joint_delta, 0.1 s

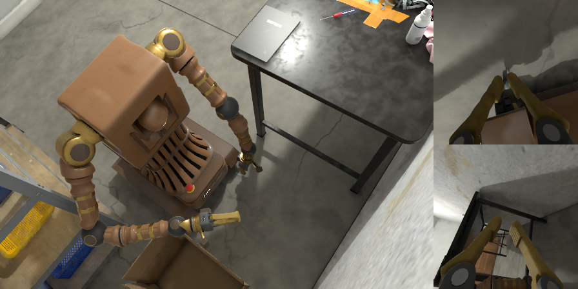R joints 29 42 128 102 134 -1 -2, 540 -91 525, 71 71 -3, 4 -7 -100, 18. L joints 52 -1 1 41 -138 18 -31, 332 172 63, -7 -24 -97, 17 -96 23, 8. Torso joints 11. Camera 791 -197 1681, -37 23 -90, 78 60 -17

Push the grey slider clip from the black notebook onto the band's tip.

L503506494505500498498492
